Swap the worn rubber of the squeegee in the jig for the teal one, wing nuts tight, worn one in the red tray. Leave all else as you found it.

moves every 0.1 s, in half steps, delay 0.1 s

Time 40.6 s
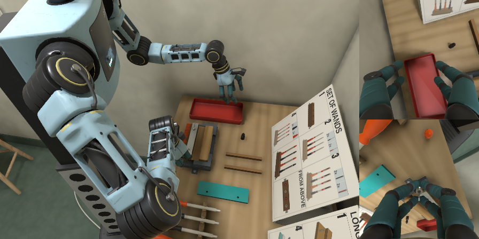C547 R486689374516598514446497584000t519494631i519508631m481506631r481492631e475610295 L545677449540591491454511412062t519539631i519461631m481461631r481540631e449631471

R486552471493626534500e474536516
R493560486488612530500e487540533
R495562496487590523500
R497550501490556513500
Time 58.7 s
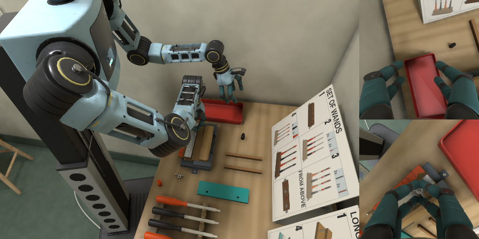C547 R501693421500600500569500573000t519494630i519506632m481505631r481493631e484619348 L545678450540591491454511412062t519539631i519461631m481461631r481540631e449631471

R499498497500348500500t500506498i500489495m500491496r500510496
R499498497500346500500t499507498i500488495m500490496r500511496e533466504
R501498498500346500500t499508497i500487494m500489495r500512495
R503498497500346500500i500486493m500487494r500513494
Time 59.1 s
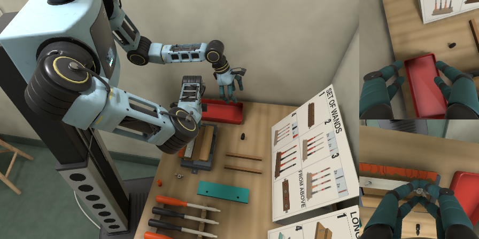C547 R501693421500600500487500599000t519495631i519506632m481505631r481493631e489614349 L545678450540591491454511412062t519539631i519461631m481461631r481540631e448631471

R505500498500346500500t500509496i500485493r500514493
R506500500500346500500
R507500503500346500500
R506498507500346500500
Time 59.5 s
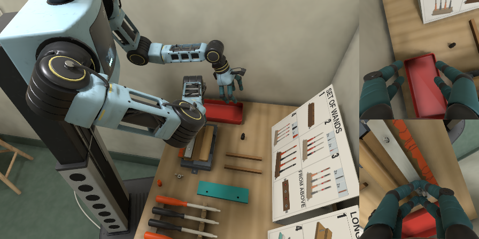C547 R502693421500600500414500552000t519496631i519506632m481505631r481494631e492610350 L545678449540591491454511412062t519539631i519461631m481461631r481540631e449631471

R505498509500362500500e515472523
R500496511500386500500
R498488506500462500500
R496476500500546500500t500507497i500487494m500489495r500512495
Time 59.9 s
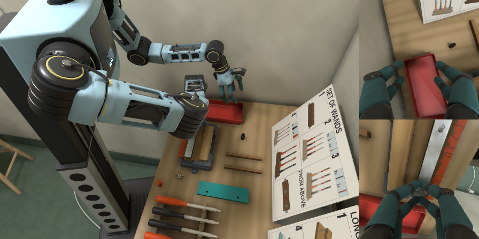C547 R502693422500600500401500488000t519496631i519506632m481505631r481494631e494606353 L545678449540591491454511412062t519539631i519461631m481461631r481540631e449631471

R493472495500612500500t500502499i500494497m500496498r500504498
R494476493500642500500
R494486493500652500500t500502499i500495497m500496498
R494492493500654500500t500502498e485524488
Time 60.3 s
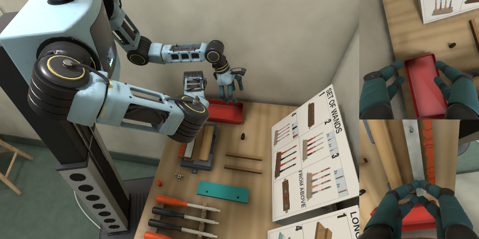C547 R502689422500600500411500546000t519494631i519507632m481505631r481493631e494607350 L545678450540591491454511412062t519539631i519461631m481461631r481540631e448631471

R494498493500654500500e483524489
R494498493500654500500m500496498r500504498e481526488
R494500493500654500500e478530491
R496500494500654500500
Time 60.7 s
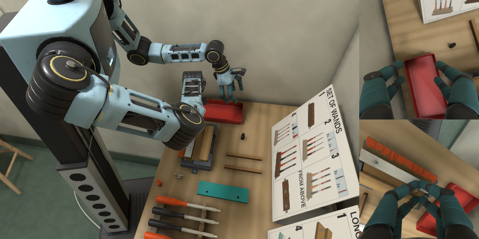C547 R501689421500600500481500598000t519494630i519506631m481505631r481493631e491612348 L545678450540591491454511412062t519539631i519461631m481461631r481540631e448631471

R499500497500654500500t500502499
R499500497500652500500
R498498499500652500500i500496498r500504498
R498500499501648498500
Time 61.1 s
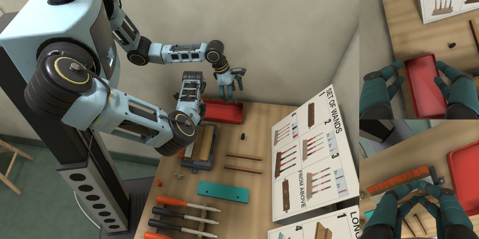C547 R501689421499600500572501569000t519494630i519506631m481505631r481493631e485618347 L545678450540591491454511412062t519539631i519461631m481461631r481540631e449631471

R499514497m500497498e477518504
R499530497501532498500
R499530497501452498500
R498518499500396500500
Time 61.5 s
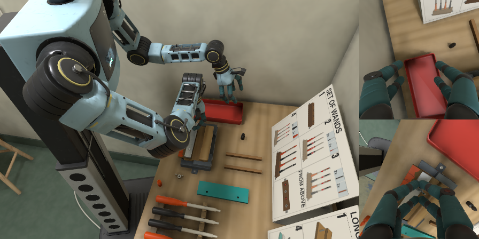C547 R501692421500600500591500542000t519494630i519506631m481506630r481493631e482621348 L545678450540591491454511412062t519539631i519461631m481461631r481540631e448631471

R499506497500364500500
R499502497500350500500t500504498i500492496m500493497r500507496
R499500497500346500500t500508497i500487494m500488495r500513494e533468504
R499500497500346500500i500486494
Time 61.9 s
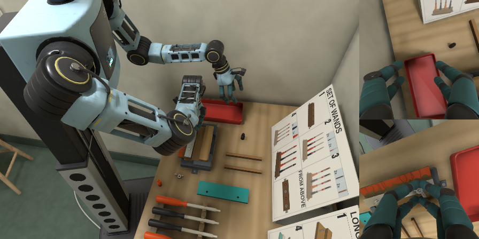C547 R501693421500600500531500595000t519494630i519506631m481505630r481493630e487617348 L545678450540591491454511412062t519539631i519461631m481461631r481540631e448631471

R501500498500346500500m500488494
R501500496500346500500t499508497m500488494
R505498498500346500500r500513494
R507498499500346500500i500486493
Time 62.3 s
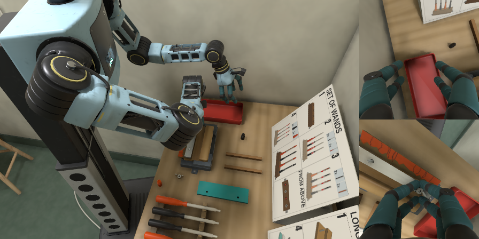C547 R501693420500600500445500584000t519495630i519506631m481505630r481493630e491612349 L545678450540591491454511412062t519539631i519461631m481461631r481540631e448631471

R507498503500346500500m500487494e520468519
R506500507500346500500t500508497i500485493r500514494e519468523
R505498509500362500500
R501498509500386500500
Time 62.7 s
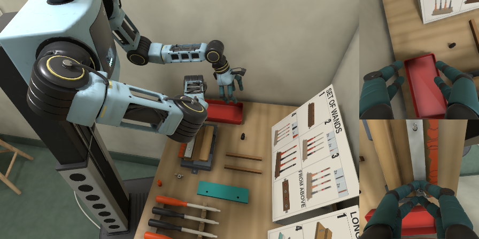C547 R502693421500600500401500511000t519496630i519506631m481505630r481493631e494607352 L545678449540591491454511412062t519539631i519461631m481461631r481540631e449631471

R498488506500462500500
R496478500500546500500
R494472498500612500500t499503499i500492497m500494498r500506498
R493476495500642500500t500502499i500494497m500496498r500504498
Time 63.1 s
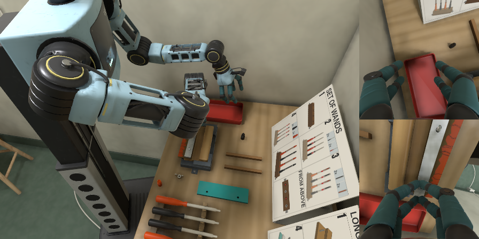C547 R502691422500600500400500506000t519495631i519506631m481505631r481494631e495606352 L545678450540591491454511412062t519539631i519461631m481461631r481540631e448631471

R492484493500652500500t500502499i500494497e491518484
R493492491500654500500i500494497
R495496491500654500500m500496498
R495500491500654500500t500502498i500495497
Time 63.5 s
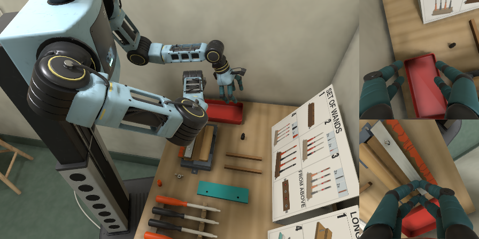C547 R501688421500600500449500586000t519494631i519507631m481505631r481493631e493610349 L545678450540591491454511412062t519539631i519461631m481461631r481540631e448631471

R496500494500654500500r500504498
R497500497500654500500
R499500497500654500500t500502499i500495498e473528498
R499500497500654500500
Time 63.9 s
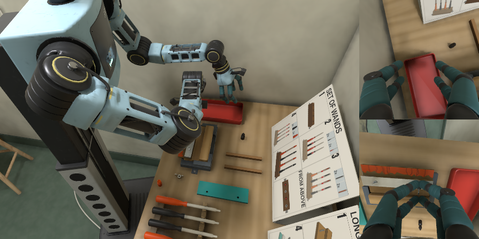C547 R501688421499600500536500593000t519494630i519507631m481505631r481493631e488616347 L545678450540591491454511412062t519539631i519461631m481461631r481540631e448631471

R499500497500654500500
R496500499500648500500
R496512499499598497500
R496528499499534497500i500496498
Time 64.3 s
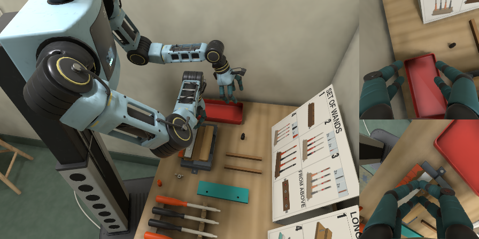C547 R501689421499600500593501537000t519494630i519507631m481505631r481493631e483620347 L545678450540591491454511412062t519539631i519461631m481461631r481540631e448631471

R499530497501492498500t500502499m500497498r500504498
hold
R499508497
Rt500502499i500494498m500495498r500505498
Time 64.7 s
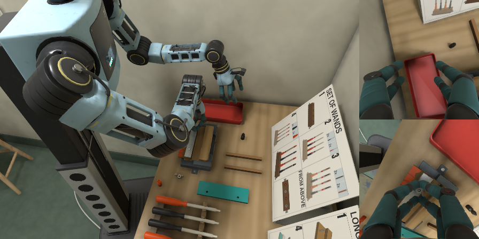C547 R501693421500600500592500540000t519494630i519507631m481505630r481493631e482621348 L545678450540591491454511412062t519539631i519461631m481461631r481540631e448631471

Rt500506498i500489495m500490496r500510495
Rt500508497i500486493m500487494r500513494
R499500497500480500500
R499500497500434500500t499507498i500488495m500490496r500511496e521484502
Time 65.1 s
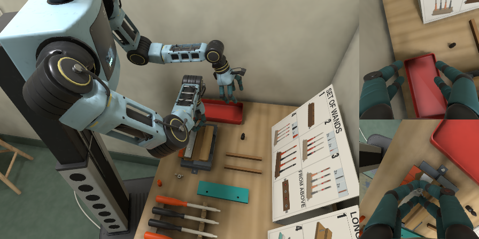C547 R501693421500600500591500542000t519495630i519506631m481504630r481493630e482621348 L545678450540591491454511412062t519539631i519461631m481461631r481540631e448631471

R498500499500390500500t499504499i500492497m500494498r500507498
R499500497500360500500
R499500497500348500500t500505498i500490496m500492497r500509496
R501498498500346500500t500506497i500488495m500491496r500510495
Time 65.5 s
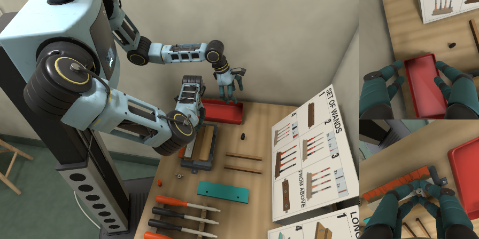C547 R501693421500600500541500591000t519495630i519507631m481505631r481493631e486617348 L545678449540591491454511412062t519539631i519461631m481461631r481540631e449631471

R501498498500346500500t500507497i500487494m500489495r500512494e529466507
R501498498500346500500i500486494m500488494r500513494
R503498497500346500500t500508497i500485493m500487494r500514494
R507498499500346500500
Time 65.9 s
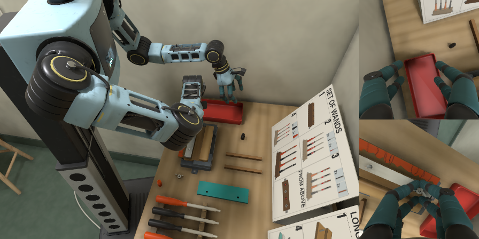C547 R501693421500600500455500589000t519495630i519506631m481505631r481493631e491612349 L545678450540591491454511412062t519539631i519461631m481461631r481540631e448631471

R508500501500346500500
R507500505500346500500
R506498507500352500500e515472521
R501498509500370500500e513476522
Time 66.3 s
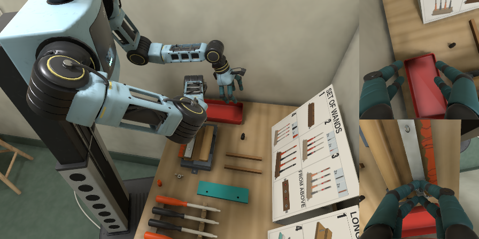C547 R502693421500600500402500521000t519496631i519507632m481505631r481494631e494607352 L545678449540591491454511412062t519539631i519461631m481461631r481540631e449631471

R499494508i500486493m500488494r500512494
R497482503500506500500t499501498i500493496m500495496r500505496
R494474498500584500500t499493500i500504499m500506499r500496499
R493472495500632500500t499489500i500510500m500511500r500491500
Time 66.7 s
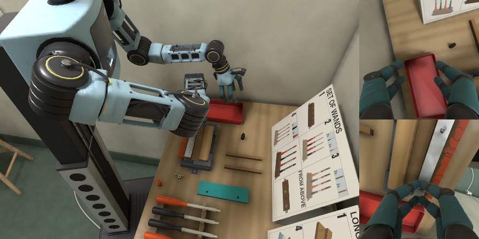C547 R502692422500600500400500497000t519494631i519507631m481505631r481493631e495605353 L545678450540591491454511412062t519539631i519461631m481461631r481540631e449631471

R494480493500650500500
R494488493500654500500e488522487
R494494493500654500500i500502500e485524488
R494498493500654500500e483526489
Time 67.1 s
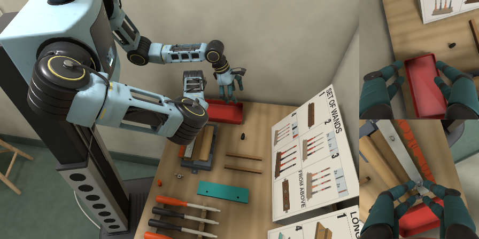C547 R501688421500600500441500581015t518484631i519516631m481515631r481485631e493609349 L545678450540591491454511412062t519539631i519461631m481461631r481540631e448631471

R494500493500654500500e478530489
R496500494500654500500e475530492
R498500495500654500500
R499500497500654500500
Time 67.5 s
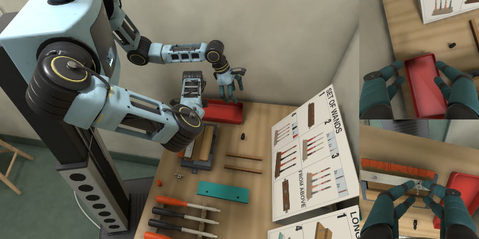C547 R501688421499600500526500597015t518484631i519516631m481516631r481484631e489614347 L545678450540591491454511412062t519539631i519461631m481461631r481540631e448631471

R499500497499654497500
R498500499499654497500
R498500499501654498500e469528503
R498498499501654498500
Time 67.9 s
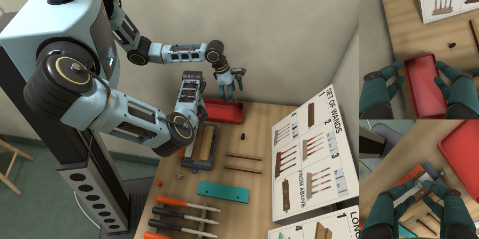C547 R501688421500600500592500540015t518484631i519516631m481516631r481484631e483620348 L545678450540591491454511412062t519539631i519461631m481461631r481540631e448631471

R499498497501654498500
R498498499500654500500
R496500499500654500500e460528510
R496500499501654498500
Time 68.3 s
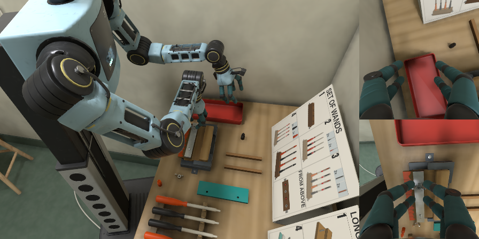C547 R501688421499600500593501463015t518484631i519516631m481516631r481484631e479623348 L545678450540591491454511412062t519539631i519461631m481461631r481540631e448631471

R497500497499654497500
R499498497499654497500e455520516
R499506497500648500500
R498522499500630500500e467510519
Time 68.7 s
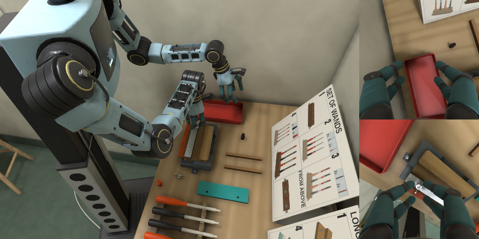C547 R501688421500600500519500402015t518484631i519515631m481516631r481484631e469628351 L545678450540591491454511412062t519539631i519461631m481461631r481540631e449631471

R496534499500600500500e482504512
R496528499499560497500e498500506
Re502500501
hold
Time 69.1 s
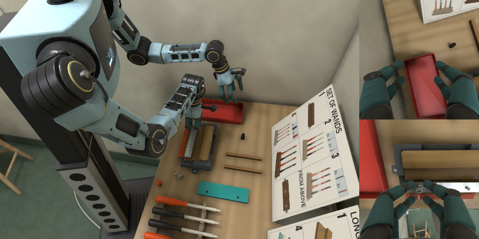C547 R501693421500600500474500403015t518484631i519516631m481516631r481484631e467629353 L545678450540591491454511412062t519539631i519461631m481461631r481540631e449631471

hold
hold
Rt500504500i500494500m500495500r500505500
hold
Rt500504500r500505500
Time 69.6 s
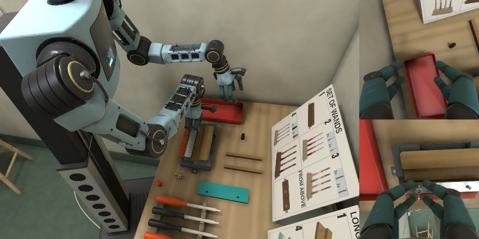C547 R501693421500600500474500403009t518487631i519512631m481513631r481487631e467629352 L545678450540591491454511412062t519539631i519461631m481461631r481540631e449631471

Rt500504500i500494500m500495500r500505500
Rt500504500i500494500m500495500r500505500
Rt500504500r500505500
Rt500504500i500500499m500495500r500501499
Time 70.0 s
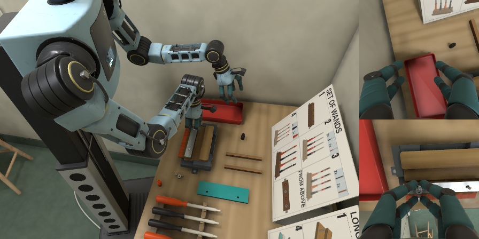C547 R501693421500600500474500403001t518491631i519508632m481508631r481491632e467629352 L545678450540591491454511412062t519539631i519461631m481461631r481540631e449631471

Rt500501500i500496499m500499500r500503499
Rt500503498i500491496m500494497r500508496
Rt500506496i500485493m500489494r500513494
R499498497500482500500t500508496i500484492m500487493r500515493
R499498497500436500500i500485493m500488494e504498500
R498496499500392500500
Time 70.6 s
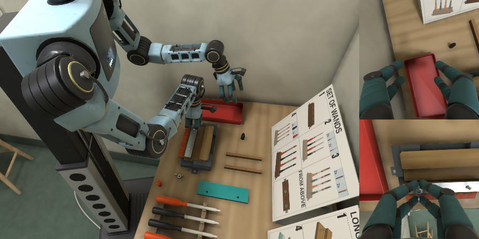C547 R501693421500600500479500402000t518492630i519507631m481506630r481492631e467629352 L545678450540591491454511412062t519539631i519461631m481461631r481540631e449631471

R498496499502362501500
R498496499502352501500
R499496497500350500500
R499496497500350500500e548474489
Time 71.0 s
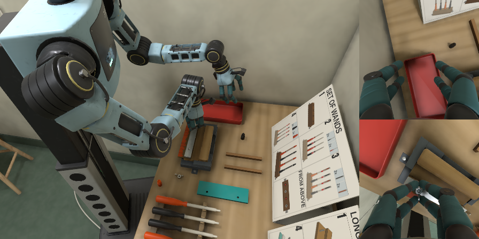C547 R501693421500600500553500415000t518492630i519507631m481506630r481492631e472627350 L545678449540591491454511412062t519539631i519461631m481461631r481540631e448631471

R499498497500350500500
R499498497499350502500
R499498497499350502500
R499496497499348502500
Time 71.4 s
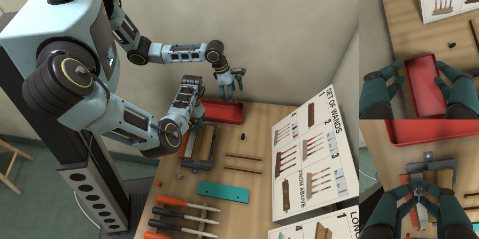C547 R501693421501600500597499476000t518492630i519507631m481506630r481492631e478624349 L545678450540591491454511412062t519539631i519461631m481461631r481540631e448631471

R499496497500348500500e540470497
R499496497500350500500
R499498497500350500500
R499498497499350502500
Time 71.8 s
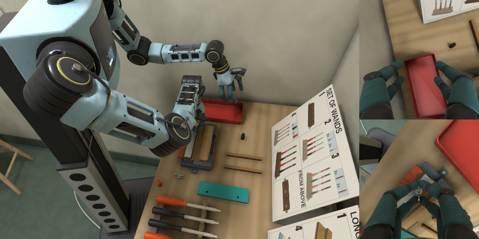C547 R501693421501600500574499568000t518492630i519507631m481506630r481492631e485618348 L545678450540591491454511412062t519539631i519461631m481461631r481540631e448631471

R499496497499348502500
R499496497499350502500e530468506
R499496497500350500500
R501498498500350500500
